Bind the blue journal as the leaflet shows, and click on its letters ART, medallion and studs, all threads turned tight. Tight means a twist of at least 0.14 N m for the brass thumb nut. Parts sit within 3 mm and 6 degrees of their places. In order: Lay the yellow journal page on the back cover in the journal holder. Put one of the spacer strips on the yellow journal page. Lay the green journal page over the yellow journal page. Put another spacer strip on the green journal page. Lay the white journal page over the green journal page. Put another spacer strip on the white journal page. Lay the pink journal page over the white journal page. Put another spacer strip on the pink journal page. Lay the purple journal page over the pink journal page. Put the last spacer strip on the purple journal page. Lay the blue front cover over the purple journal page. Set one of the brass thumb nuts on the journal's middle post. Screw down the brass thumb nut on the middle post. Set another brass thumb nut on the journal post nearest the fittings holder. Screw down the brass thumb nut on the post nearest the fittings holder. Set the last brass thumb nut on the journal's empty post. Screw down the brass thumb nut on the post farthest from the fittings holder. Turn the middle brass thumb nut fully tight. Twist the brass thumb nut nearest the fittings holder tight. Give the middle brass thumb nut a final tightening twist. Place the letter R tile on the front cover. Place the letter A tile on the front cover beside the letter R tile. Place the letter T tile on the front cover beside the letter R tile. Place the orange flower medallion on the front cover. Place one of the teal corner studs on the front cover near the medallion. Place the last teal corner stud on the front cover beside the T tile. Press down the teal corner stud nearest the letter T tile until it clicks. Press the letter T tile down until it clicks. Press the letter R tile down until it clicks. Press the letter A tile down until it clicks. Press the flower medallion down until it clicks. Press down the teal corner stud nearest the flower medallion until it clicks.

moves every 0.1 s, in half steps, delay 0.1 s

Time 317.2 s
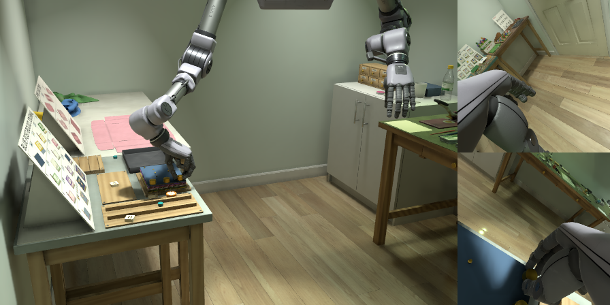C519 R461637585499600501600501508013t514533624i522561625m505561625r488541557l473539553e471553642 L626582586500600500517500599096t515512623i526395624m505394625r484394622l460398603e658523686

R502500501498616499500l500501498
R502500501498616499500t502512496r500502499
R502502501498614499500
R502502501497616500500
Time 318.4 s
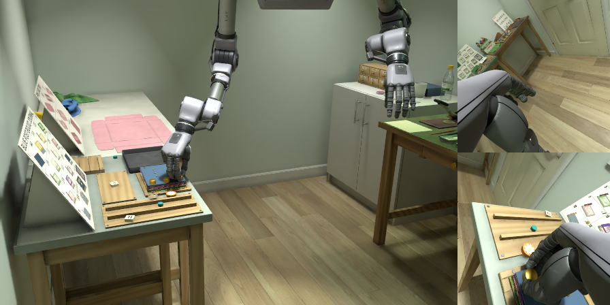C519 R461637585502600500432502427013t515533624i522561625m505561625r488543556l472540551e500556675 L626582586500600500517500599096t515512623i526395624m505394625r484394622l460398603e657523686

R500500497500598503500
R500500497500608503500
R500500497500614503500
R498500499503616502500
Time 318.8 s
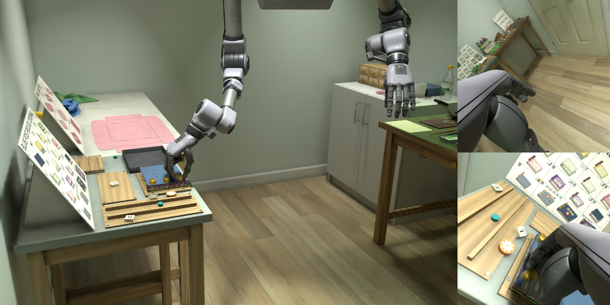C519 R461637585501600499401501489013t515532624i522561625m505560625r488543556l472540551e508559661 L626582586500600500517500599096t515512623i526395624m505394625r484394622l460398603e657523686

R498500499504614501500
R498500499503616500500
R497500500502618501500
R497500500504618501500
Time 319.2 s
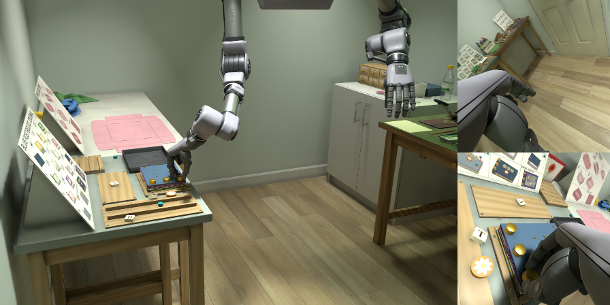C519 R461637585500600498426502568013t515532624i522560625m505560625r488543556l472540551e505558639 L626582586500600500517500599096t515512623i526395624m505394625r484394622l460398603e657523686

R497498500504608498500
R499498502503590500500
R499498502503562500500
R499498502503530500500
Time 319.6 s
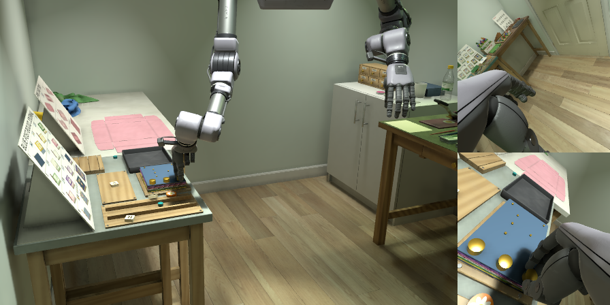C519 R460637585500600499483501599013t515532624i522560625m505560625r488543556l472540551e496555626 L626582586500600500517500599096t515512623i526395624m505394625r484394622l460398603e658523686

hold
hold
R500500500501500498500t502508498i500495499m500497499l500501500
hold
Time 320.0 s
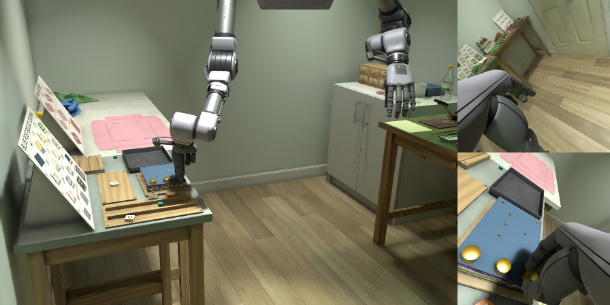C519 R461637585500600500487500599013t515532624i522561625m505560625r488543556l472540551e495555625 L626581586500600500517500599096t515512623i526395624m505394625r484394622l460398603e658523686

hold
Rt501505499i500497499m500498499
Rt500501500i500500499m500499500
Rt500499500i500501500m500501500
Ri500501500
Rt500499500i500501500m500501500
Ri500501500m500501500
R500498500500486500500t500498500i500502500m500503500
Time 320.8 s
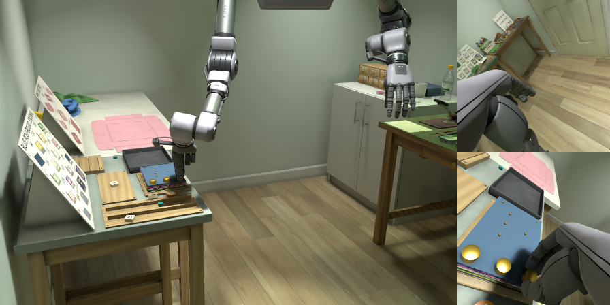C519 R461637585500600500487500599018t515530624i522563625m505562625r488543556l472541551e495555625 L626582586500600500517500599096t515512623i526395624m505394625r484394622l460398603e658523686

R500496500500460500500t500498500i500503500m500503500
R503496500498430499500m500503500l500499500
R503496500498406499500i500502500r500498504l500498503
R503496500499392502500r500499505l501497506
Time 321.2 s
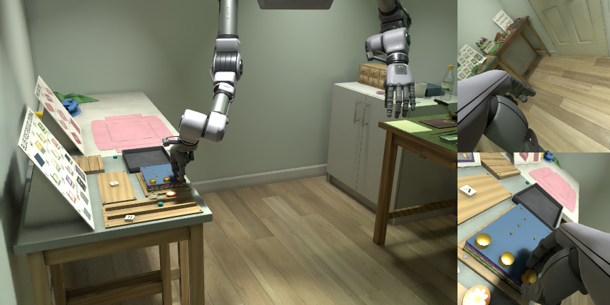C519 R461636585501600500444501583023t515528624i522566625m505566625r488543557l472539552e502557634 L626582586500600500517500599096t515512623i526395624m505394625r484394622l460398603e658523686

R503498500499382502500r500499505
R503498502499384502500r500499505l500499505
R502498501499386502500r500499505
R502500501497384500500t500499500r500499504
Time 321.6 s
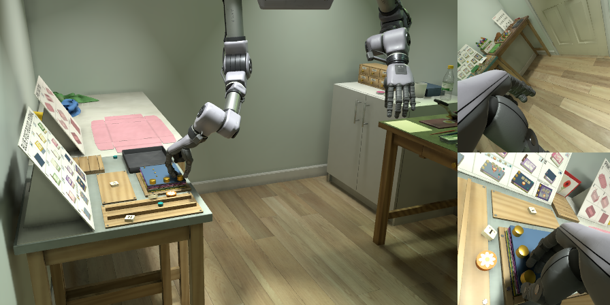C519 R461635585501600501401501510023t515528624i522566625m505566625r489541564l473537559e509559655 L626582586500600500517500599096t515512623i526395624m505394625r484394622l460398603e658523686

R502500501497384500500
R500500503497388500500
R500500500498396499500
R499500502498400499500
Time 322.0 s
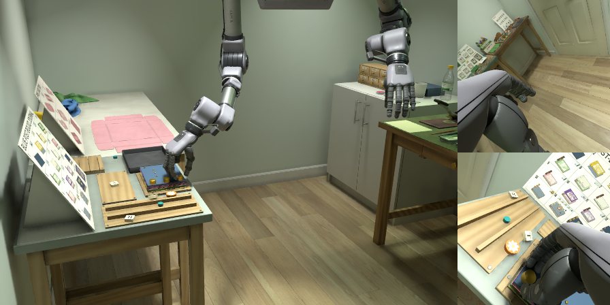C519 R461636585500600501426501433024t514527624i522566625m505566625r489540566l473537559e503557672 L626582586500600500517500599096t515512623i526395624m505394625r484394622l460398603e658523686

R500498500497408498500
R500498500497414498500
R500498500498414499500
R499498502498410499500
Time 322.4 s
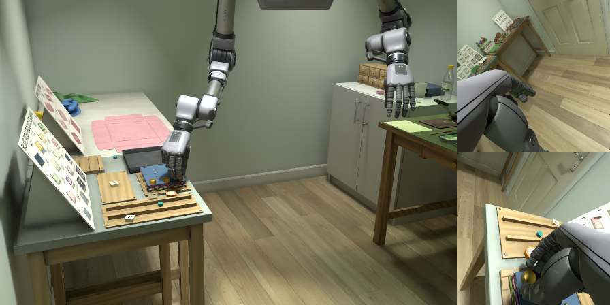C519 R461635585499600501483501401024t514527624i522566625m505566625r489540566l473537559e491555678 L626582586500600500517500599096t515512623i526395624m505394625r484394622l460398603e658523686

R499500502500406497500
R498500499500400497500
R500498497500390497500
R498496499500386497500
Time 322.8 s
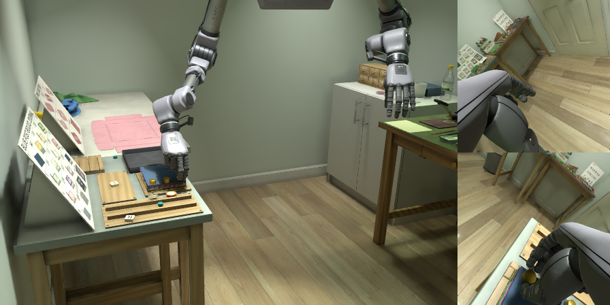C519 R461636586498600500564501423024t514527624i522566625m505566625r489540566l473537559e472552672 L626582586500600500517500599096t515512623i526395624m505394625r484394622l460398603e658523686

R498496499501382496500
R500496497502382497500
R500498497501384498500
R501500498501386498500
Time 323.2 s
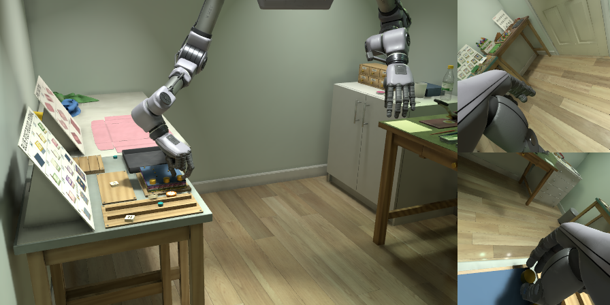C519 R460636585499600499600501498024t514527624i522566625m505566625r489540566l473537559e469553650 L626582586500600500517500599096t515512623i526395624m505394625r484394622l460398603e657523686

R500500500503384500500
R502500497503382500500
R501502498503384500500t501501500i500498500m500499500
R501502498504400501500t501502500
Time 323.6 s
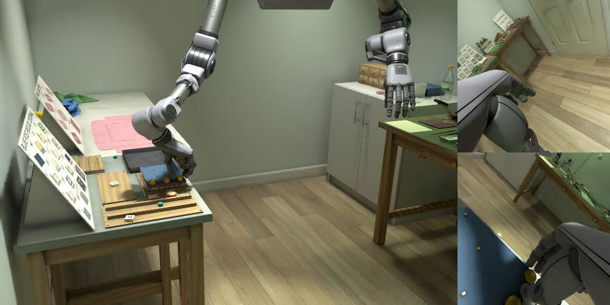C519 R460636585501600499567501574023t515528624i522565625m505566625r489540566l473537559e479553629 L626582586500600500517500599096t515512623i526395624m505394625r484394622l460398603e657523686

R501502498504418501500t501507499i500496499m500497499r500500499l500500499
R501500498502450501500t500502500i500498500m500498500r500500501l500500501
R501500498502480501500t500503500i500496500m500495500r500500501l500500501
Ri500499500m500499500
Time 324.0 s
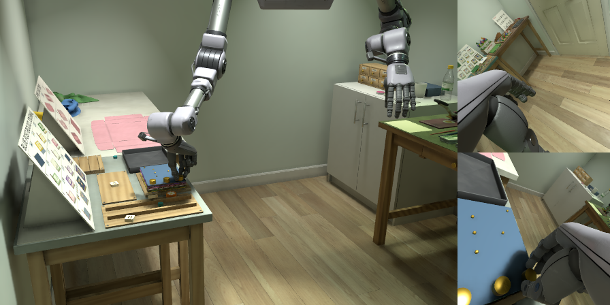C519 R460636585501600500542500591017t515530624i522563625m505563625r489540566l473537560e486553623 L626582586500600500517500599096t515512623i526395624m505394625r484394622l460398603e658523686

Rt500506498i500498499m500498499r500500497l500500498
Rt500507498i500497499
R502500501500504500500t500507498i500496499m500498499r500500497l500500497
R502500501500524500500t501508498i500495499m500496499r500500497l500500497
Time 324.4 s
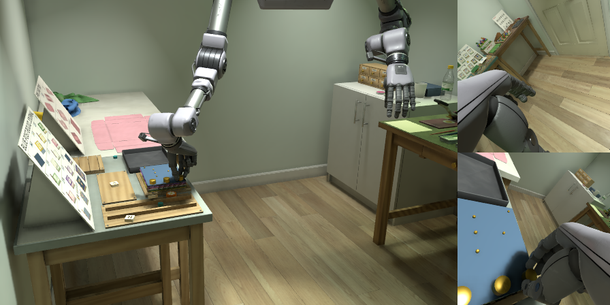C519 R461636585500600500544500590015t515532624i522562625m505562625r489540563l473537557e486553623 L626582586500600500517500599096t515512623i526395624m505394625r484394622l460398603e658523686

R502502501500552500500t501509498
R499502502500580500500i500495499r500500497l500500498
R499502502500602500500t501510497i500494498m500496498r500500497l500500498
R502502501498612499500t501511497i499493498m500495498l500501498
